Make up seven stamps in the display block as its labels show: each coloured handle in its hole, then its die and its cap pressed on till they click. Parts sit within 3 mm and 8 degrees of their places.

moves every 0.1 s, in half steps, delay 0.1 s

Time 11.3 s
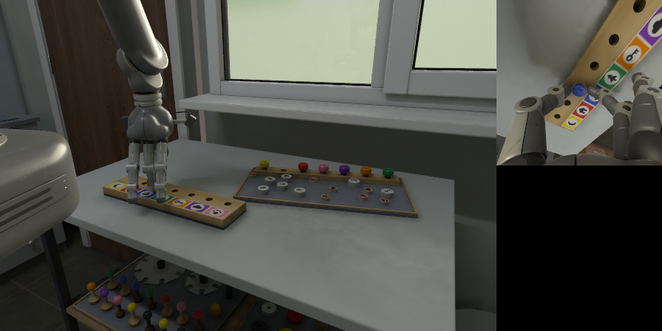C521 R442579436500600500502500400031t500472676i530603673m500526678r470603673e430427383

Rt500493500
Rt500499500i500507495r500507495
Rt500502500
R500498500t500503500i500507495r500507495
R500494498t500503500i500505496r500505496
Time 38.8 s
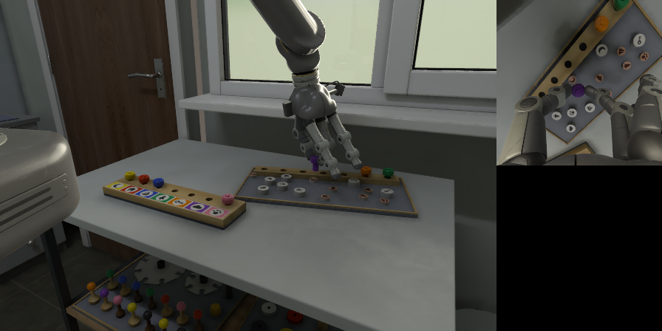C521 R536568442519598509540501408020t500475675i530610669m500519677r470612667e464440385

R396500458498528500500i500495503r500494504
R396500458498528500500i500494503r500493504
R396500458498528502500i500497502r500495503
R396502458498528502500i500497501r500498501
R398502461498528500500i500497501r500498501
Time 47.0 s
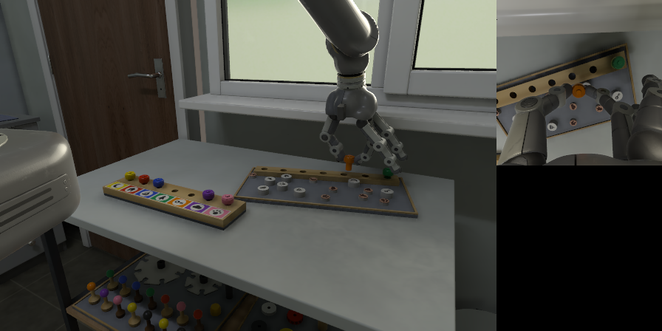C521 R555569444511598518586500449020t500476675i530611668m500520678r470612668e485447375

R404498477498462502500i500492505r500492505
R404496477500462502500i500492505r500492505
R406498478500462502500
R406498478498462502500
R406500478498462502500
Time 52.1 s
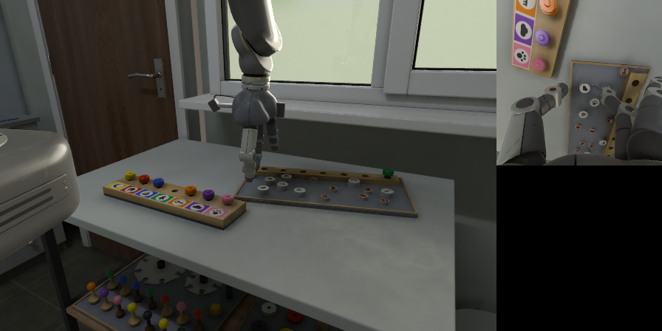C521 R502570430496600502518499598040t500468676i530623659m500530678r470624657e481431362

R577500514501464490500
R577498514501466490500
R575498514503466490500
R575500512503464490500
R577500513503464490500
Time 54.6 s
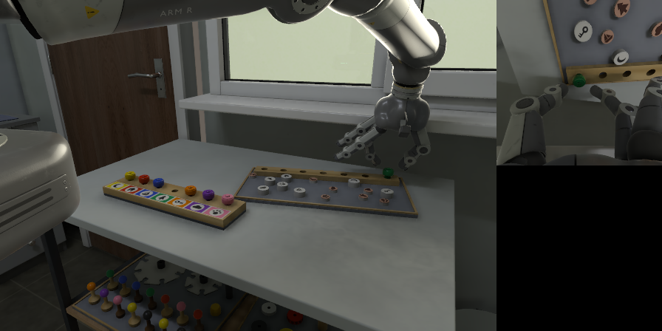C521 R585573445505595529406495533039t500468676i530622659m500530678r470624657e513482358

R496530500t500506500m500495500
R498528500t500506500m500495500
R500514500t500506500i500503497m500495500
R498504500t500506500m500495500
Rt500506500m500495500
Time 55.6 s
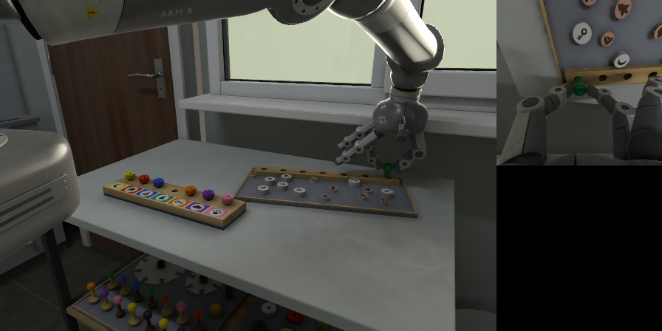C521 R585573445505595529406495533021t500477676i530619662m500522678r470621660e513482358

R450484495500512500500i500492506m500478492r500492506e500434464
R430492492500516500500i500493505r500491506e494424463
R418492491500518500500r500493505
R407494490500520500500i500499501m500479492r500492505
R399498487500522502500r500492505
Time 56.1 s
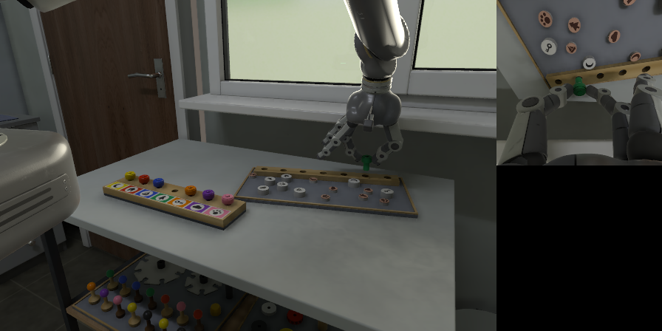C521 R568569443510595529411496546021t500478675i530607671m500522678r470610669e511464350

R391498486500524502500
R391498486498524502500r500495503
R389498488498524502500
R391498488498524502500
R393498488500524502500
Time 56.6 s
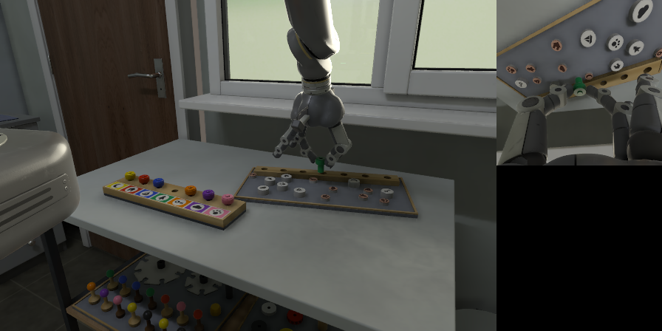C521 R538569439516595526424495565021t500478675i530608670m500522678r470601674e497441352

R391498488500524502500
R391500488498524502500
R393500488498524500500
R393500488498526500500
R391500488498526500500
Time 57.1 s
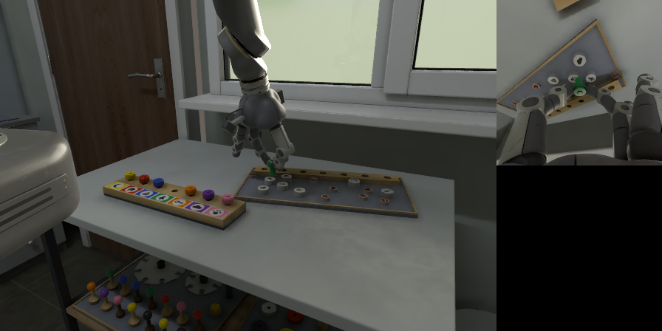C521 R509568436521595522441495580021t500478675i530608670m500522678r470601674e474426362

R393502488500524500500
R393502488500524500500e417480523
R393502488498524502500e422486518
R393502488498524502500e422490518
R393504488498526500500e424492516
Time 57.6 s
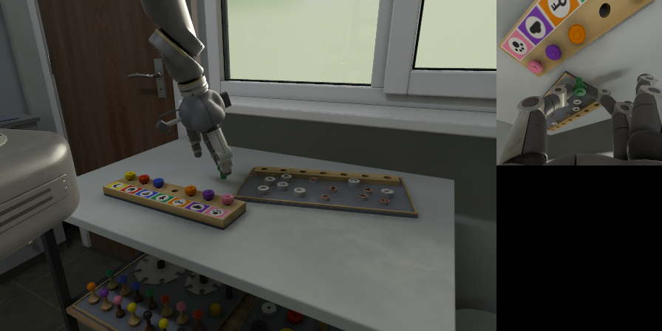C521 R476569432526595515463495593021t500478675i530608670m500522678r470601674e445419371

R393506488500526500500
R405508489500522500500
R424506492498516500500
R452510495498510502500
R480516498
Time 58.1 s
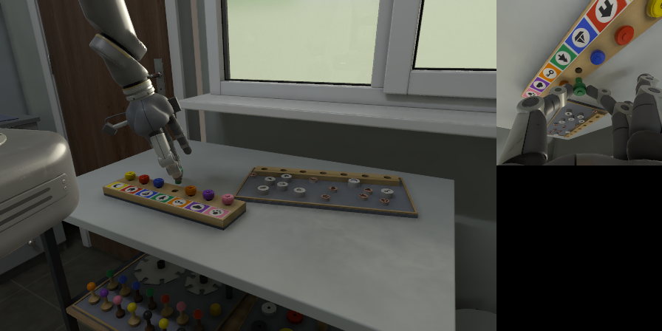C521 R454570429528595510480495598021t500478675i530608670m500522678r470601674e430418373

R496516500
hold
hold
hold
R502504500
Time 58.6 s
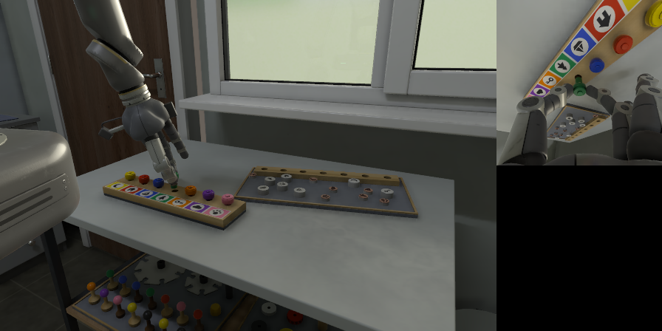C521 R453573429528596510481495598021t500478675i530608670m500522678r470601674e429420375

R502510500
R500516498
R500518500
R500518500
R500518500
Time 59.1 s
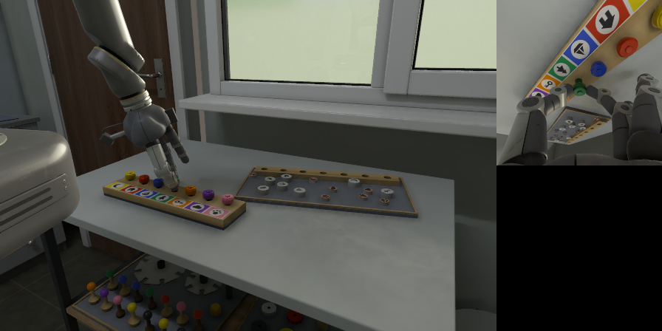C521 R453576429528596510481495598021t500478675i530608670m500522678r470601674e428422378

R500512500
hold
hold
Rt500507498m500489497
R500502500t500499500m500499500
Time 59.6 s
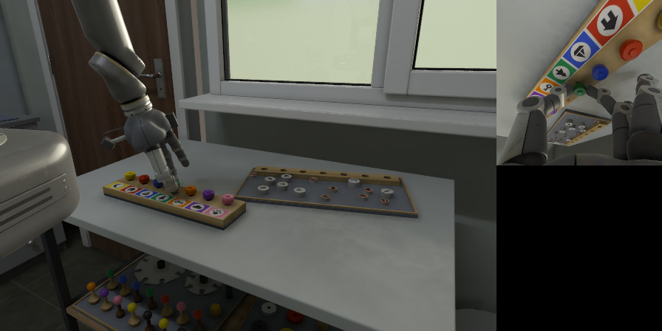C521 R453578429528596510481495598021t500478675i530608670m500522678r470601674e427423380

Rt500498500m500501500
Rt500497500m500502499
Rt500496500m500503499
Rt500492501i500505497m500505500r500507496
Rt500491501i500509494r500513491
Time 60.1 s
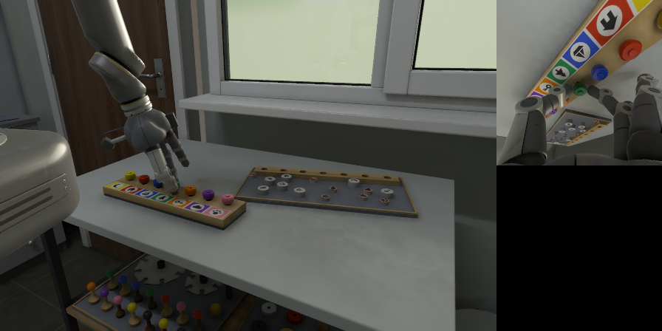C521 R453578429528596510481495598028t500475675i530609669m500527678r470602674e427423380

Rt500491501i500511491r500517488
Rt500492501i500510492m500501500r500516488
Rt500493501i500509493r500512491
Rt500494501
R502500498i500502498r500503497
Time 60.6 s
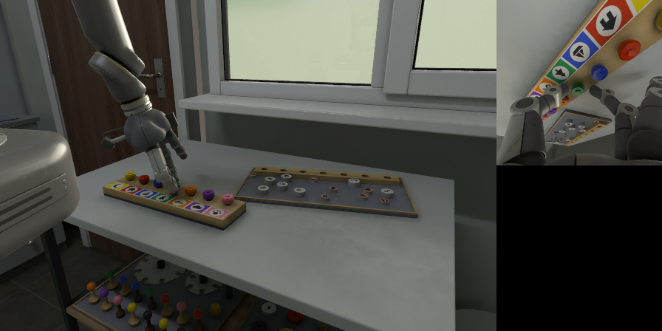C521 R453578429528596510481495598037t500468675i530623659m500529678r470623659e427423380

R502498498i500502498r500501499
R500494500i500503497r500501499
R500480502t500500501r500504496
R500456500t500503500i500504496r500504497
R500454498t500504499
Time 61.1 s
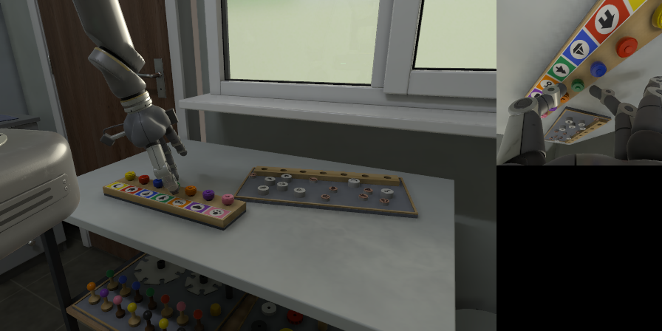C521 R453575429528596510481495598041t500465676i530622660m500529678r470622659e428422378

R500476498t500504499r500502498
Ri500504496
R500502502
hold
R523498496500498500500t500508500i500503497m500492500
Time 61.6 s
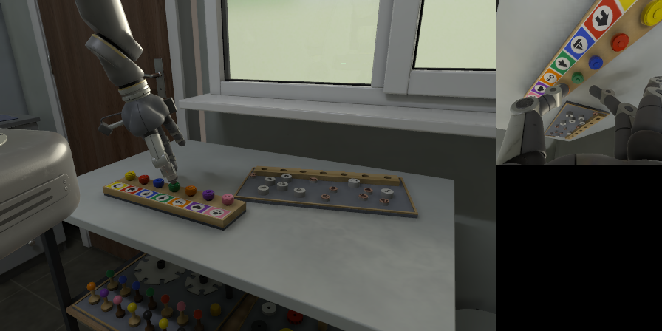C521 R453570429528596510481495598037t500468676i530622659m500529678r470625657e430418373

R561496493500490504500t500512500m500488500
R594496490497484506500t500511500m500488500
R610498488497482508500t500502500i500503497m500497499r500499501e574502484
R612502488497482508500t500507498i500501499m500490496r500495504e572506486
R612502488497482508500t500501500i500504497m500499500r500499500e576510486
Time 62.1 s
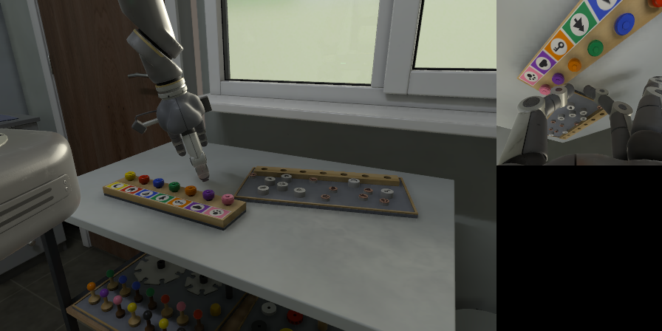C521 R474570427522597511470496595016t500478676i530621660m500518677r470625657e442418371

R612504488495480508500t500506498i500502498m500492498r500498502e576514486
R614504488495480508500t500509497i500498501m500487496r500494505e576520486
R612506488495480506500t500500501i500502498m500500501r500502499e578524482
R612506488497480506500t500504499i500499501m500496499r500498501e585528475
R612508488495482506500t500497502i500504497m500508503r500505496e587534473
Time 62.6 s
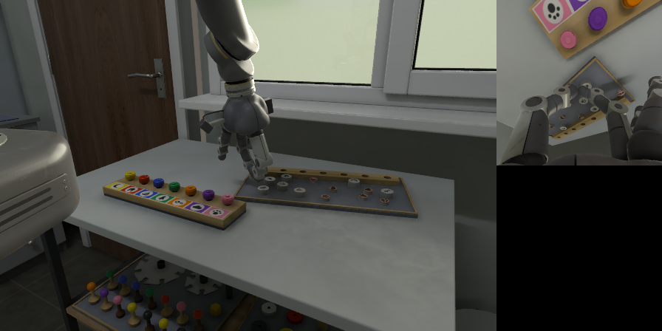C521 R504571424514599510453498588001t500484674i530622659m500509675r470622660e463423366

R612508488495482506500r500503497e583540473
R612508488495480506500r500505496
R610508488495480506500m500503501r500504496
R610508488495482506500
R610510490493482505500
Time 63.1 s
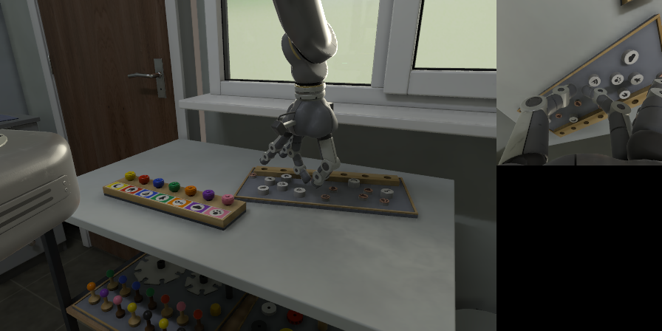C521 R535573420506600507438498578009t500483675i530625657m500515678r470624658e486434359

R612510490494480503500r500501499
R612512490494482503500
R606512488494482503500
R600514491496482502500
R573514494498488500500
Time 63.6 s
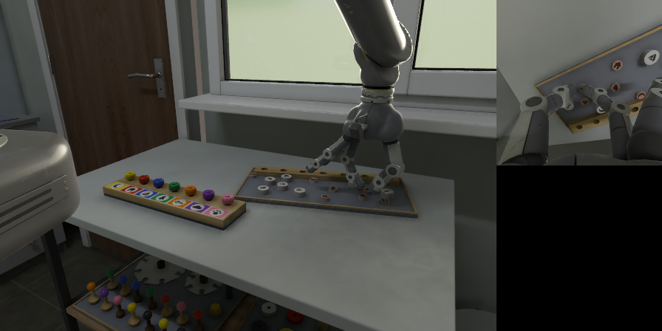C521 R565576417500600501425499566009t500483676i530625657m500515678r470625656e502454358

R532514498498496500500
R506510501
hold
hold
hold
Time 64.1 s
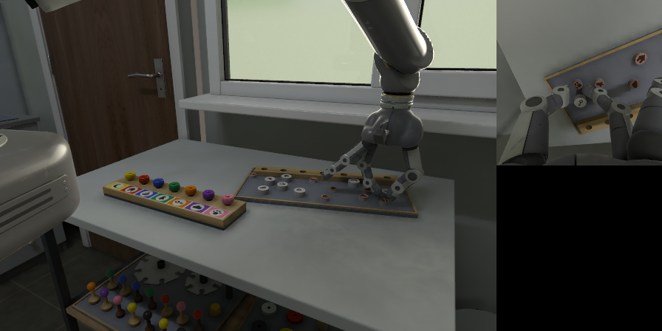C521 R572579417499600500423500563009t500483676i530625657m500515678r470625656e507464359

hold
R498508500t500504500m500496500
R496516500
Rt500504500m500496500
R500502500t500504500m500496500
Rt500504500m500496500
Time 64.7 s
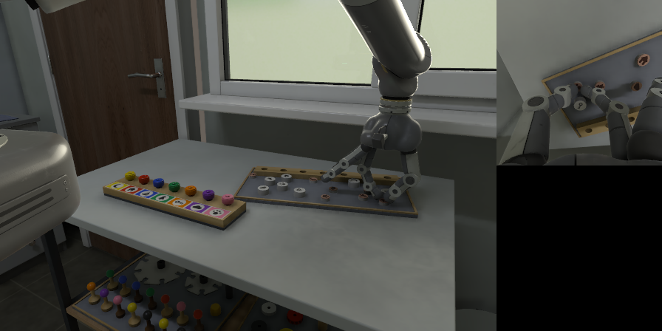C521 R572581416500600500423500563002t500486676i530625657m500511678r470625656e507464360

Rt500504500m500496500
Rt500505498m500491496r500498502
R500500500t500517491i500496503m500472484r500494505
R500488500t500528483i500493506m500457470r500493506
R496476500t500531480i500492506m500453465r500492506
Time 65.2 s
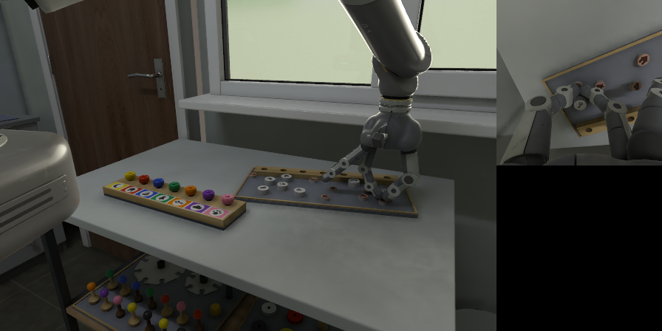C521 R572581416500600500423500563000t500489676i530622659m500510678r470622659e506464359

R474476499i500492506r500492506
R448482496i500492506r500492506
R420482495i500492505r500492505
R400480495i500492505r500492505
R390482494i500492505r500492505
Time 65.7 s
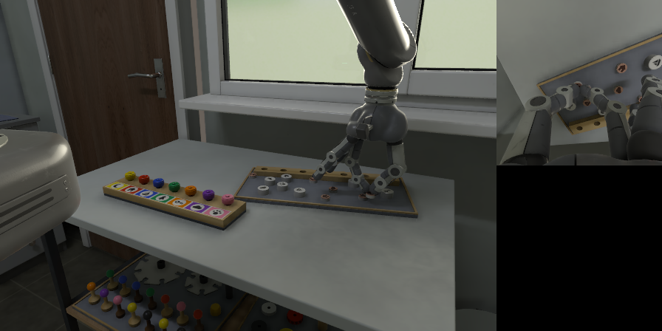C521 R558575416500600500423500563000t500489675i530610668m500510678r470609668e499448357

R390484494i500492505r500492505
R390484496i500492505r500492505
R390484496i500494503r500492504
R390486494
R390488494
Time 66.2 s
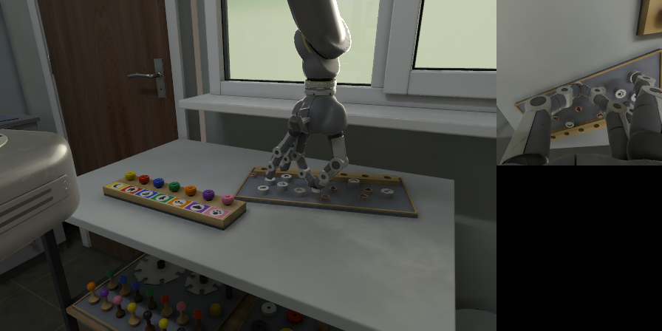C521 R531571414501600500423500563000t500489675i530599675m500510678r470599675e488434356

R390488494i500497501r500498501
R390490494
R390492494
R394494494
R412498494
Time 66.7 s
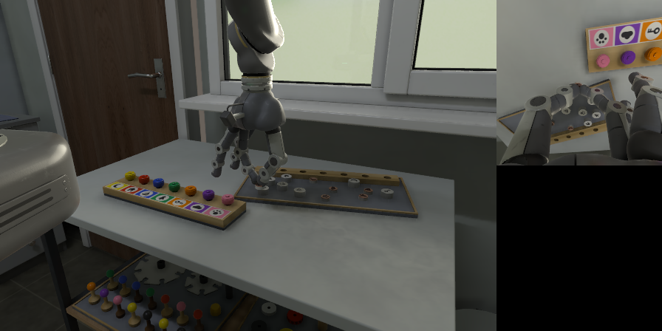C521 R500568413500600500423500563000t500489675i530595676m500510678r470595676e473422356

R434504497
R466512498
R490518499
hold
R502504500
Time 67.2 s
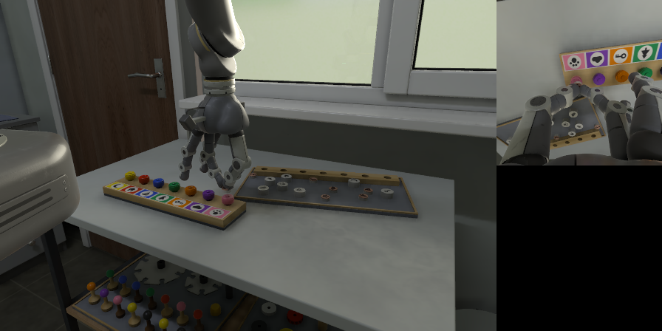C521 R485570412500600500423500563000t500489675i530595676m500510678r470595676e467420358

hold
hold
R502500498
R503500494
hold
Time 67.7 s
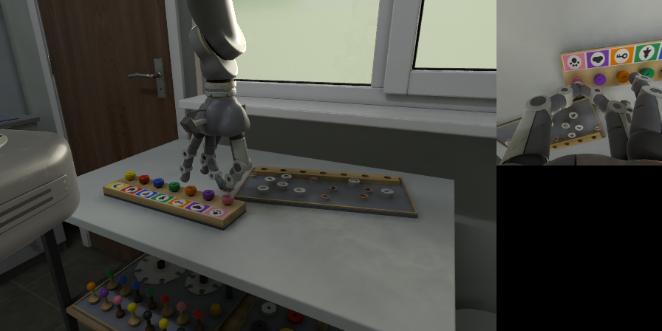C521 R485571412500600500423500563000t500489675i530595676m500510678r470595676e468420359

R500504498
R500514500
R500522500
R500526500
R500536500
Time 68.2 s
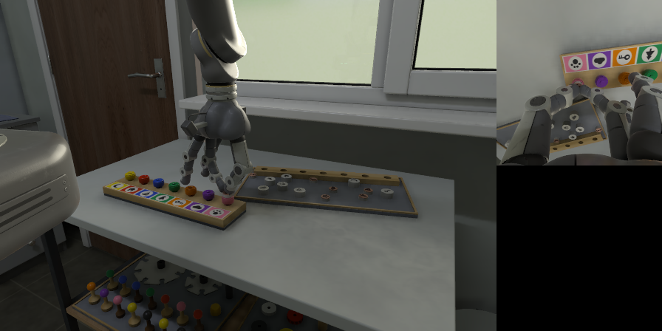C521 R486572411500600500423500563000t500489675i530595676m500510678r470595676e468421359

R500538500
R500534498
R500510498
R500488498
R500484498
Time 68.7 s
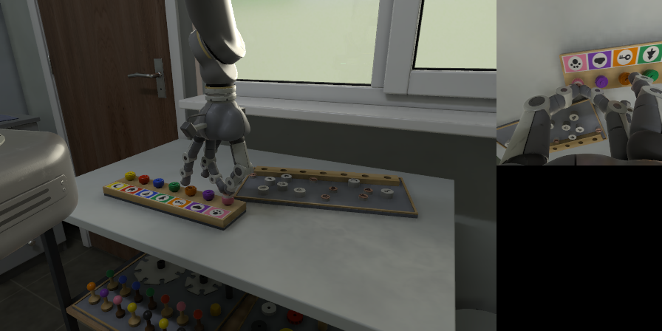C521 R486572411500600500423500563000t500488675i530595676m500509678r470595676e468421359

hold
hold
hold
hold
R500498500
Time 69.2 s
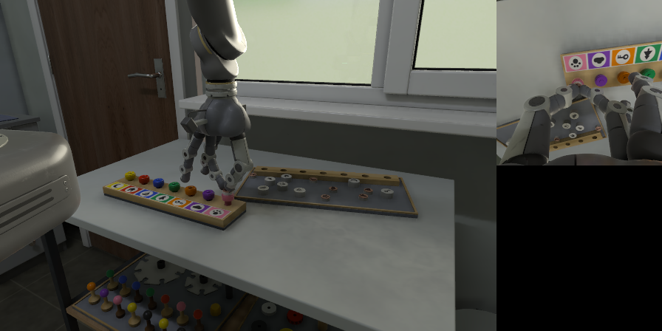C521 R486571411500600500423500563000t500488675i530595676m500509678r470595676e468420358

R500502500t500529483i500501499m500456469r500502499
R500510500t500517491i500512494m500473483r500513493
R500514500t500500499i500520488m500497497r500517491
Rt500492501i500524484m500509500r500521487
Rt500491501i500518487m500510501r500516489
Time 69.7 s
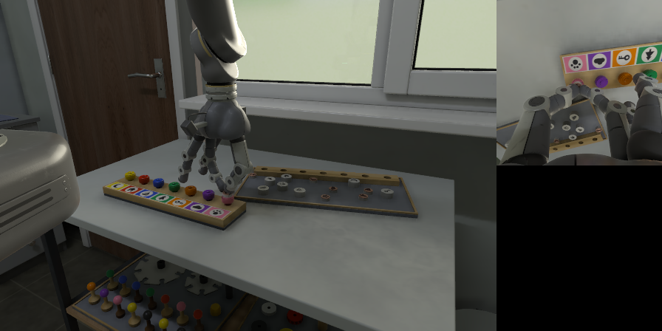C521 R486572411500600500423500563000t500488675i530606671m500509677r470605671e468421359

R500496500t500491502i500512491m500510502r500511491
R500490500t500496501m500504501r500508493
R500478500t500499500r500504496
R513474509r500505496
R537484530r500505496
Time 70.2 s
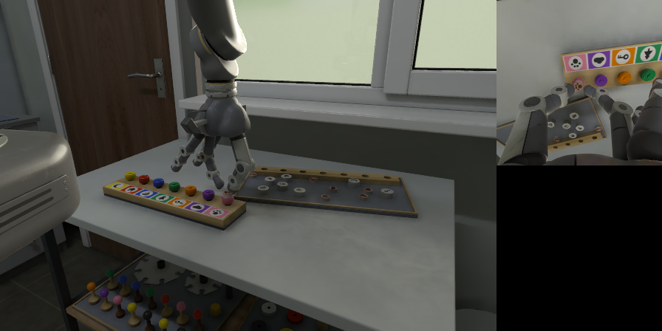C521 R486569411500600500423500563016t500479676i530625657m500519678r470621660e467419357

R561500553r500503497
R575512565
R583518569r500501499
R583524571r500503497
R579528567
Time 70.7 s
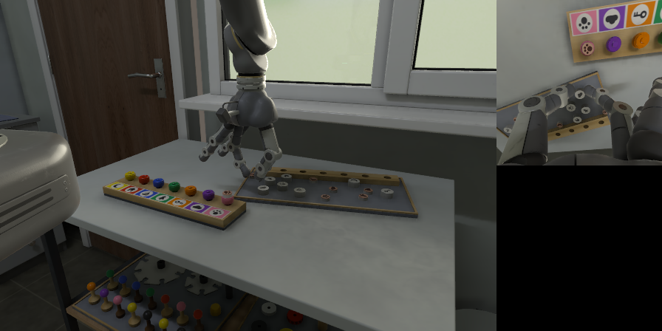C521 R505571427499600499423500563016t500480676i530625657m500519678r470622659e479432366

R568528558
R548524541
R522520521
R506514505
hold
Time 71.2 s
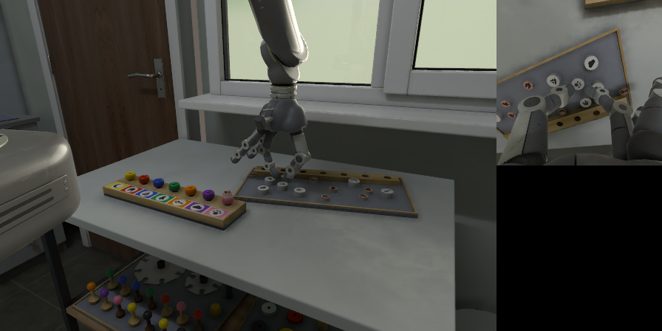C521 R518577438499600499423500563016t500480676i530625657m500519678r470622659e485443372

hold
hold
R498508500t500504500m500495500r500502498
R496516500
R496514500t500504500m500495500
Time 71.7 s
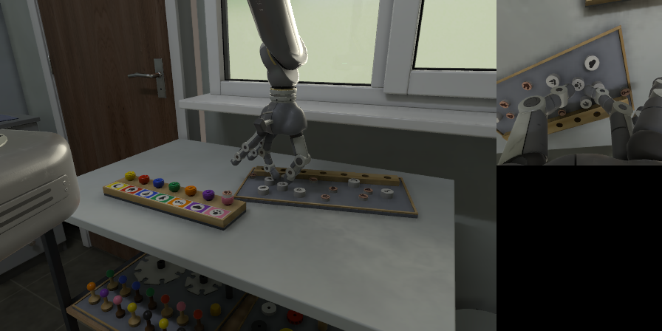C521 R517579438500600500423500563012t500481676i530625657m500517678r470622660e485444373

Rt500504500m500495500r500503497
R500502500t500504501m500495500
R500500500t500504501m500495500
R500490500t500501500m500498499
R496476496t500512494i500496503m500480490r500502498
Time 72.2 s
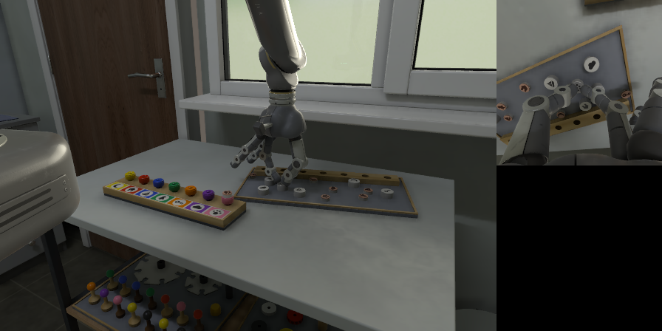C521 R517579438500600500423500563004t500485677i530625657m500512679r470621661e485444373

R474466479t500525486i500493506m500462476r500499501
R450464458t500534479i500493506m500451464r500495504
R432464442i500492506r500493505
R423466433i500492506r500492506
R419468431i500492506r500492505
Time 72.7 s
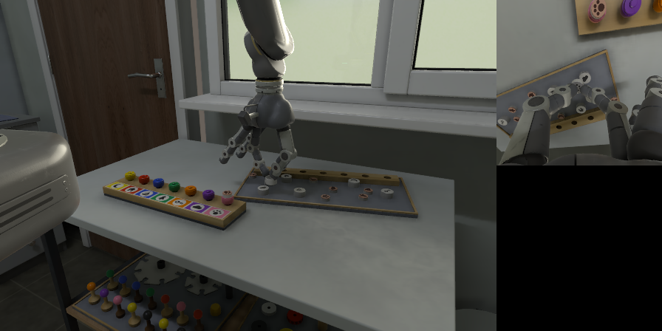C521 R508571430500600500422500563004t500485676i530617663m500512679r470615665e479432366

R419472431i500492505r500492505
R426484438i500492505r500494504
R437494447i500492505r500493504
R463508470i500492505
R489516491
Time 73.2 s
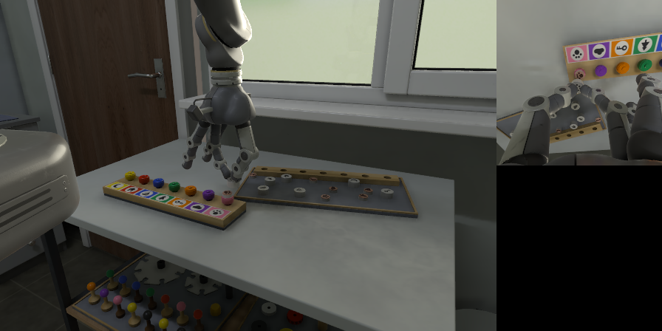C521 R486566412500600500423500563004t500485676i530604672m500512679r470603673e465418356

R500512500r500497501
hold
Rr500497501
Rr500496502
R500502502
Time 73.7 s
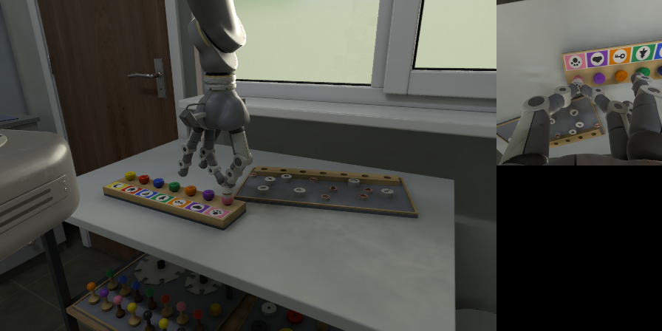C521 R485568411500600500423500563004t500485676i530599675m500512679r470599675e466418357

R500506502
R498510502
R500518500
R500528500
R500534500
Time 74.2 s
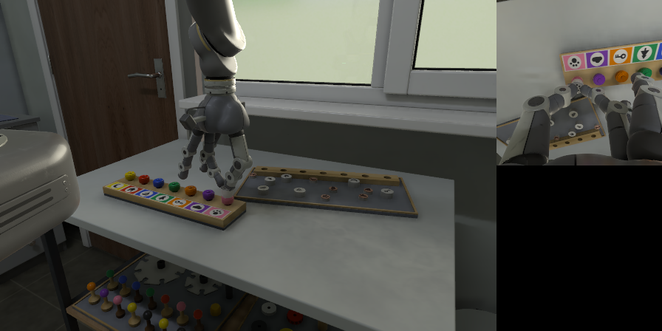C521 R485570411500600500423500563004t500485676i530599675m500512679r470595676e467420358

R500536498
R500538498
R500534498
R500512498
R500490498
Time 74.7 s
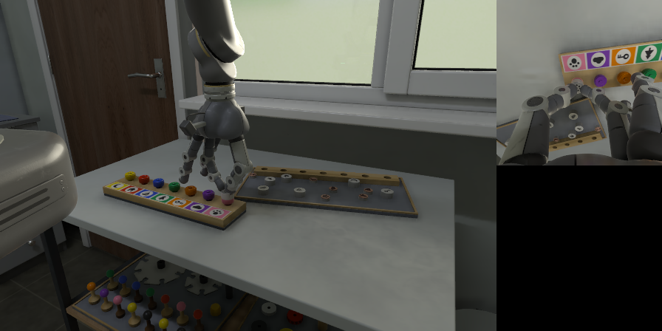C521 R485572411500600500423500563004t500484676i530599675m500512678r470595676e468421360

R500486500
hold
hold
hold
hold
